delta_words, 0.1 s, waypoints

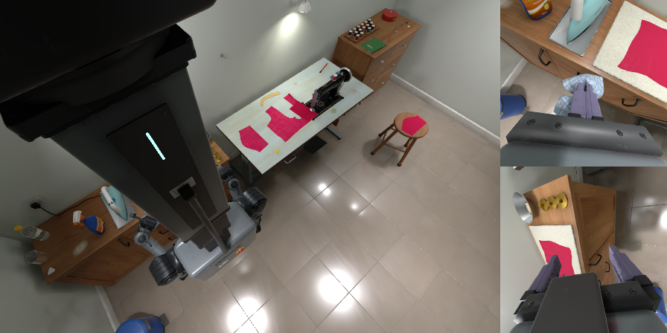R -247 1419 730, -33 85 41, 56 53 -63, 94. L -688 1445 427, -49 81 33, 55 0 84, 3. Base. Camera 1604, -2 88 48, 100 3 0

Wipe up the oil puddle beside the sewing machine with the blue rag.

R right 1 up 1 tipaway 0 L away 1 tipaway 0 close 3 B480369500
